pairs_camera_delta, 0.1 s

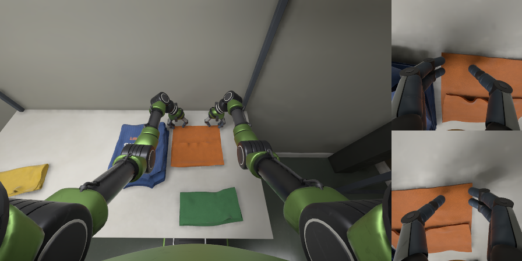R 117 -34 1003, 0 54 84, 100 -2 1, 43, tips 0 -31 146, 12 30 147, -12 30 146. L -110 -29 999, 0 54 84, 100 -2 1, 44, tips 0 31 146, 12 -30 147, -12 -29 146. Base. Head 0 57. Camera 1663, 0 -54 -84

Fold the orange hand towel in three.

R: position x=+1 y=+8 z=+14 rotation rx=+0.0 ry=-0.1 rz=+0.1 index index_x=+0 index_y=+0 index_z=+0 middle middle_x=+0 middle_y=+0 middle_z=+0 | L: position x=+0 y=+8 z=+14 rotation rx=-0.4 ry=+0.2 rz=+0.3 thumb thumb_x=+0 thumb_y=+0 thumb_z=+0 index index_x=+0 index_y=-1 index_z=+0 middle middle_x=+0 middle_y=+0 middle_z=+0 | base forward=+0 left=+0 turn_left=+0.0
